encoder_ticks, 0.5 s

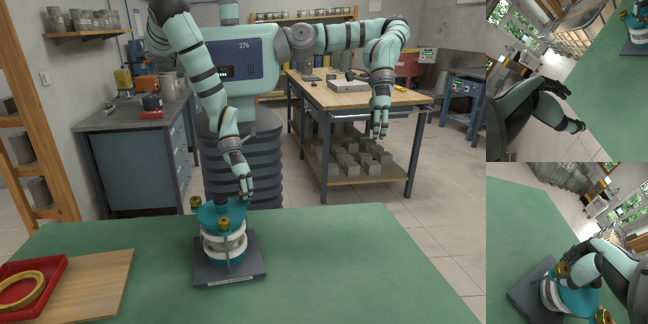R joints 115 15 -141 109 44 -45 163, 434 -45 173, 0 2 -100, 99 13 1, 22, tips 13 21 104, 20 55 105, 5 56 105. L joints 41 91 -47 123 85 -57 48, 422 312 302, 0 0 -100, -94 33 0, 56, tips 13 -5 105, 21 -73 106, 6 -73 105. Torso joints 427. Base. Camera 1098 -127 574, -90 11 -42, 16 99 -7
3354,2220,445,3286,2548,1533,3904,22,13,21,104,20,55,105,5,56,105,2517,3080,1516,3448,3016,1405,2594,56,13,-5,105,21,-73,106,6,-73,105,427,0,0,2048

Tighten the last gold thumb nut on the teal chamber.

3330,2209,520,3256,2839,1387,3906,6,18,48,94,18,44,102,5,45,101,2517,3081,1517,3450,3015,1405,2596,56,13,-5,105,21,-73,106,6,-73,105,427,0,0,2048
